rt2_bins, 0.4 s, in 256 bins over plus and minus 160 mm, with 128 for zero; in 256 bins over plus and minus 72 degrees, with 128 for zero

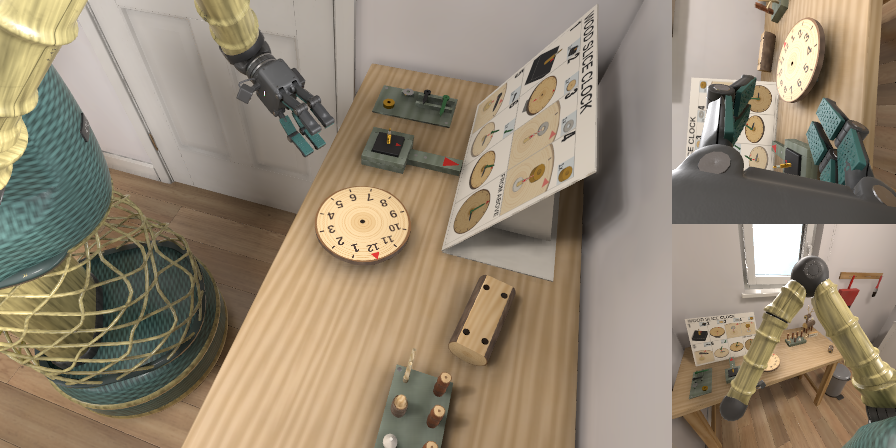R 622 -173 117, 38 -85 -37, -15 34 -93, 70. Base. Camera 497 -782 687, 15 57 -81, 96 -28 -3

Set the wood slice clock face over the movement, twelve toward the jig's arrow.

0 127 123 122 124 127 128 187 128 128 128
